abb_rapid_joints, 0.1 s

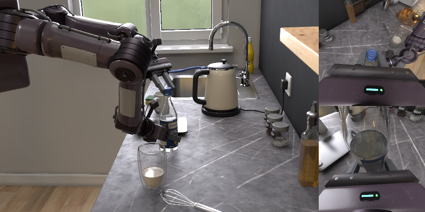R joints 72 50 -131 98 28 -43 -87, 571 -227 51, 85 6 -52, 7 -100 0, 65. L joints 87 0 -103 55 -29 36 -113, 565 -226 237, -10 -80 -59, -99 13 0, 30. Torso joints 892. Camera -281 -1250 621, 59 74 -32, 78 -63 -4
T_ROB_R: MoveAbsJ [72.3,50.0,-131.3,98.3,27.8,-42.7,-86.6], vmax, fine, tool0;
T_ROB_R: g_MoveTo 65.2;
T_ROB_L: MoveAbsJ [87.1,-0.4,-103.1,54.8,-29.4,35.5,-113.5], vmax, fine, tool0;
T_ROB_L: g_MoveTo 30.2;
Set_torso [891.8];

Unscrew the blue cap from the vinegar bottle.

T_ROB_R: MoveAbsJ [72.5,50.3,-131.0,98.6,26.6,-42.7,-86.2], vmax, fine, tool0;
T_ROB_R: g_MoveTo 55.3;
T_ROB_L: MoveAbsJ [84.9,5.1,-98.7,66.0,-28.8,19.4,-106.4], vmax, fine, tool0;
T_ROB_L: g_MoveTo 0.1;
